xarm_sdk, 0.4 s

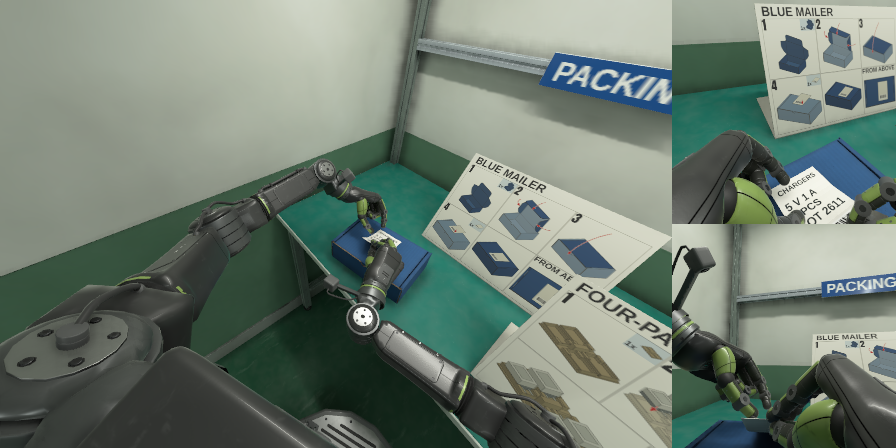R 519 131 123, 79 42 -46, 61 -42 67, 0, tips 15 40 124, 24 48 125, 6 53 125, -10 43 56, -22 42 51. L 591 153 119, -32 -53 -79, -86 50 1, 16, tips 16 -25 124, 16 -68 125, 7 -43 74, -10 -40 66, -21 -39 60. Base. Camera 96 39 627, 63 31 -71, 45 -89 0
right.set_servo_cartesian([518.9, 131.0, 123.0, 124.1, -35.8, 96.3])
right.set_gripper_position(0)
right.move_thumb(14.6, 40.0, 123.9)
right.move_index(23.5, 48.3, 124.9)
right.move_middle(5.7, 52.9, 125.2)
right.move_ring(-10.0, 42.6, 56.2)
right.move_little(-21.9, 41.9, 50.7)
left.set_servo_cartesian([591.4, 152.7, 118.5, 179.2, -38.3, -119.6])
left.set_gripper_position(138)
left.move_thumb(15.6, -25.2, 123.9)
left.move_index(15.6, -68.4, 124.9)
left.move_middle(6.6, -43.3, 73.8)
left.move_ring(-10.2, -40.1, 65.7)
left.move_little(-21.0, -39.4, 59.6)
base.move(0.0, 0.0, 0.0)

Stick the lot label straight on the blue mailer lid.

right.set_servo_cartesian([516.8, 131.8, 102.5, 129.9, -37.5, 92.9])
right.move_thumb(17.4, 57.7, 116.9)
right.move_index(21.7, 43.9, 122.2)
right.move_middle(5.3, 46.1, 122.0)
right.move_ring(-10.1, 42.4, 56.1)
right.move_little(-21.4, 41.4, 51.0)
left.set_servo_cartesian([588.7, 129.6, 91.1, 179.6, -39.8, -121.2])
left.set_gripper_position(146)
left.move_thumb(15.3, -24.3, 124.5)
left.move_index(15.3, -69.4, 125.8)
left.move_middle(6.6, -43.2, 74.6)
left.move_ring(-9.9, -40.0, 66.6)
left.move_little(-21.3, -39.7, 59.2)
base.move(0.0, 0.1, 0.0)
